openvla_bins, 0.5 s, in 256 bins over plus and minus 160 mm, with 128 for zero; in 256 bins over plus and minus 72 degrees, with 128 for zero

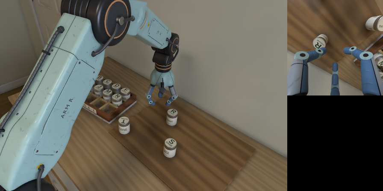R 68 18 879, -2 78 63, -83 -36 42, 50, tips 0 -33 146, 29 17 146, -29 17 146. Base. Camera 678, 1 -78 -62

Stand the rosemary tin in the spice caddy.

165 141 122 128 130 129 90 128 128 128 128 128 128 128 128 128 128 128 128
